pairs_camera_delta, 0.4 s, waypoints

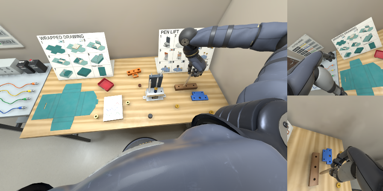R 282 -131 600, -4 46 88, 91 38 -16, 4, tips 16 35 125, 21 55 125, 5 54 123, -10 40 66, -22 39 59. L -485 -116 277, 0 49 87, 36 81 -46, 96, tips 15 12 123, 23 -106 124, 6 -106 125, -10 -40 66, -21 -39 59. Base. Head -21 61. Camera 642, 0 -49 -87

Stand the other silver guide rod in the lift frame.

R: position x=-129 y=+22 z=-44 rotation rx=-0.5 ry=+0.2 rz=+0.4 grip=-4 thumb thumb_x=-1 thumb_y=+10 thumb_z=-3 index index_x=+0 index_y=-3 index_z=-1 middle middle_x=+0 middle_y=-6 middle_z=-3 ring ring_x=+0 ring_y=+0 ring_z=-1 little little_x=+0 little_y=+0 little_z=+0 | L: position x=+0 y=+0 z=+0 rotation rx=+0.1 ry=+0.0 rz=+0.0 thumb thumb_x=+0 thumb_y=+0 thumb_z=+0 index index_x=-1 index_y=+0 index_z=+0 middle middle_x=+0 middle_y=+0 middle_z=+0 ring ring_x=+0 ring_y=+0 ring_z=+0 little little_x=+1 little_y=+0 little_z=+1 | base forward=+0 left=+0 turn_left=+0.0 | head pan=+0.1 tilt=+0.0
